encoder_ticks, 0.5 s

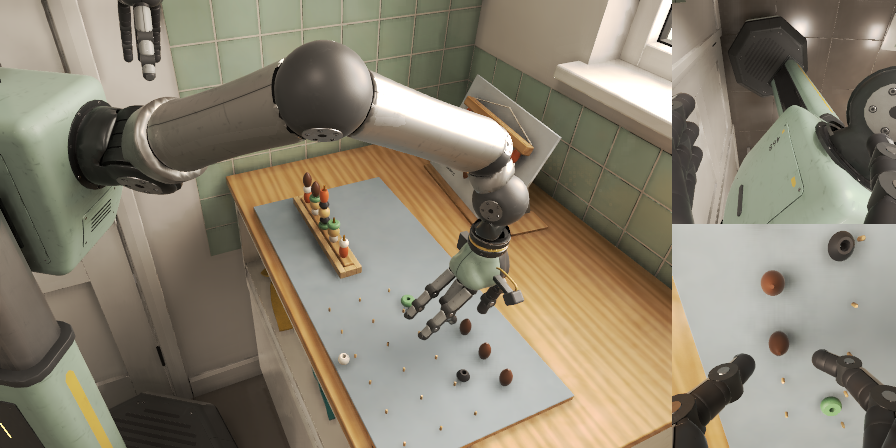R joints 34 130 -79 93 -53 31 -58, 102 -743 70, -2 3 -100, -57 82 3, 44, tips 0 -32 145, 23 103 129, 0 30 146, -23 102 129. L joints 162 -11 -95 82 -65 85 -127, 226 -168 411, -22 3 -98, -82 -55 17, 126, tips 0 76 145, 23 -74 147, 0 -74 147, -23 -74 147. Torso joints 684. Camera -516 -632 728, 77 15 -63, 20 -98 1
2440,3527,1155,3110,1441,2399,1390,44,0,-32,145,23,103,129,0,30,146,-23,102,129,3888,1918,967,2980,1307,3010,607,126,0,76,145,23,-74,147,0,-74,147,-23,-74,147,684

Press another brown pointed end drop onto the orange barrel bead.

2452,3494,1121,3099,1469,2374,1399,22,0,-20,145,23,102,130,0,18,146,-23,102,129,3888,1918,967,2980,1307,3010,607,126,0,76,145,23,-74,147,0,-74,147,-23,-74,147,684
